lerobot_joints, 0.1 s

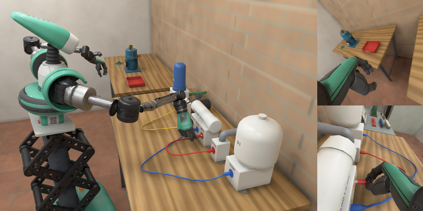R joints 83 52 -85 73 52 -97 155, 582 -460 52, 37 -11 -92, -57 -81 -13, 3, tips 15 38 125, 23 55 125, 6 58 126, -10 40 62, -21 39 57. L joints 53 109 -51 129 65 -55 75, 423 425 151, 8 -12 -99, -82 -57 0, 30, tips 15 -24 124, 24 -69 125, 6 -69 125, -10 -40 66, -21 -39 60. Torso joints 241. Base. Camera -135 -1327 793, 45 77 -45, 86 -51 -1
{"right_j1.pos": 83.1, "right_j2.pos": 51.9, "right_j3.pos": -85.0, "right_j4.pos": 72.5, "right_j5.pos": 51.8, "right_j6.pos": -97.0, "right_j7.pos": 154.5, "right_grip.pos": 3, "right_thumb_x.pos": 15.0, "right_thumb_y.pos": 38.0, "right_thumb_z.pos": 124.6, "right_index_x.pos": 23.3, "right_index_y.pos": 54.8, "right_index_z.pos": 125.4, "right_middle_x.pos": 6.2, "right_middle_y.pos": 57.7, "right_middle_z.pos": 125.7, "right_ring_x.pos": -10.0, "right_ring_y.pos": 40.4, "right_ring_z.pos": 62.5, "right_little_x.pos": -21.0, "right_little_y.pos": 39.3, "right_little_z.pos": 56.8, "left_j1.pos": 52.8, "left_j2.pos": 109.3, "left_j3.pos": -51.4, "left_j4.pos": 129.0, "left_j5.pos": 64.9, "left_j6.pos": -55.5, "left_j7.pos": 74.6, "left_grip.pos": 32, "left_thumb_x.pos": 14.9, "left_thumb_y.pos": -23.8, "left_thumb_z.pos": 124.1, "left_index_x.pos": 23.7, "left_index_y.pos": -69.2, "left_index_z.pos": 125.4, "left_middle_x.pos": 6.4, "left_middle_y.pos": -69.1, "left_middle_z.pos": 125.1, "left_ring_x.pos": -10.0, "left_ring_y.pos": -40.2, "left_ring_z.pos": 66.0, "left_little_x.pos": -21.1, "left_little_y.pos": -39.3, "left_little_z.pos": 59.7, "t1.pos": 241.3, "forward.pos": 0.0, "left.pos": 0.0, "turn_left.pos": 0.0}

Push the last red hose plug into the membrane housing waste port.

{"right_j1.pos": 83.1, "right_j2.pos": 51.8, "right_j3.pos": -85.0, "right_j4.pos": 72.3, "right_j5.pos": 51.8, "right_j6.pos": -97.0, "right_j7.pos": 154.5, "right_grip.pos": 0, "right_thumb_x.pos": 20.0, "right_thumb_y.pos": 73.0, "right_thumb_z.pos": 106.6, "right_index_x.pos": 19.3, "right_index_y.pos": 36.8, "right_index_z.pos": 117.4, "right_middle_x.pos": 5.2, "right_middle_y.pos": 39.7, "right_middle_z.pos": 115.7, "right_ring_x.pos": -10.0, "right_ring_y.pos": 40.4, "right_ring_z.pos": 60.1, "right_little_x.pos": -20.1, "right_little_y.pos": 40.0, "right_little_z.pos": 54.5, "left_j1.pos": 52.7, "left_j2.pos": 109.2, "left_j3.pos": -51.4, "left_j4.pos": 129.0, "left_j5.pos": 64.9, "left_j6.pos": -55.5, "left_j7.pos": 74.6, "left_grip.pos": 32, "left_thumb_x.pos": 15.0, "left_thumb_y.pos": -23.5, "left_thumb_z.pos": 124.4, "left_index_x.pos": 23.3, "left_index_y.pos": -69.9, "left_index_z.pos": 125.0, "left_middle_x.pos": 6.4, "left_middle_y.pos": -69.0, "left_middle_z.pos": 125.1, "left_ring_x.pos": -10.2, "left_ring_y.pos": -40.3, "left_ring_z.pos": 65.5, "left_little_x.pos": -20.8, "left_little_y.pos": -39.4, "left_little_z.pos": 59.9, "t1.pos": 241.3, "forward.pos": 0.2, "left.pos": -0.1, "turn_left.pos": 0.0}
